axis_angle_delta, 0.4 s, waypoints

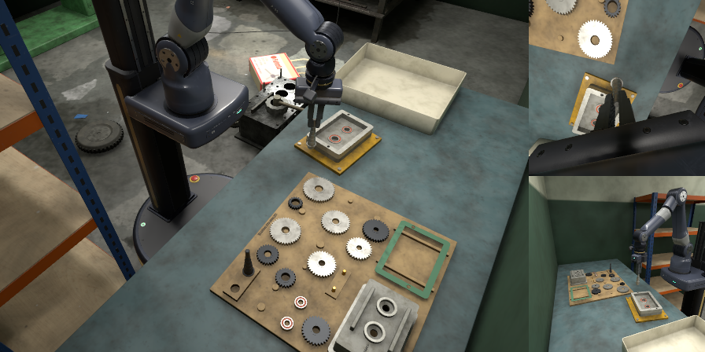R 452 60 170, 0 0 -100, -86 -51 0, 9. Base. Camera 800 -662 811, -39 56 -73, 82 58 0

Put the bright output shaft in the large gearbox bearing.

position: 1.6 9.5 -0.8; rotation: 0.26 0.06 0.96 1.2; gripper: 0.0
base: 0.0 0.0 0.0
